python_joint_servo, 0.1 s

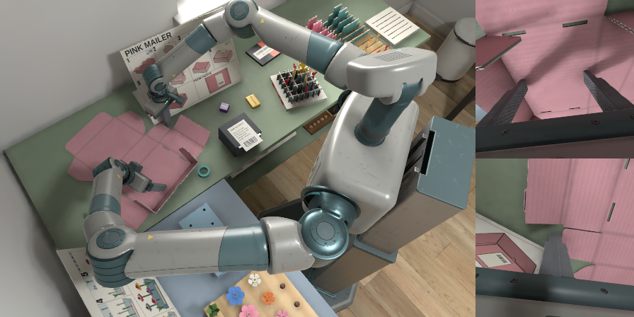R joints 92 14 -120 71 -78 63 -117, 702 -97 12, 0 -1 -100, 17 99 -1, 0. L joints 93 33 -122 86 -58 46 -66, 638 138 19, -7 -42 -90, 99 -17 0, 108. Torso joints 684. Base. Camera 162 520 1185, 17 -44 -88, -91 -41 3
right.servo_j([1.612, 0.253, -2.100, 1.245, -1.355, 1.099, -2.042])
right.gripper.move(0.000)
left.servo_j([1.625, 0.583, -2.136, 1.505, -1.012, 0.795, -1.147])
left.gripper.move(0.108)
torso.move(0.684)
base.move(0.000, 0.000, 0.000)

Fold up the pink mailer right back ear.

right.servo_j([1.610, 0.240, -2.095, 1.231, -1.350, 1.105, -2.043])
left.servo_j([1.611, 0.578, -2.140, 1.498, -1.018, 0.786, -1.151])
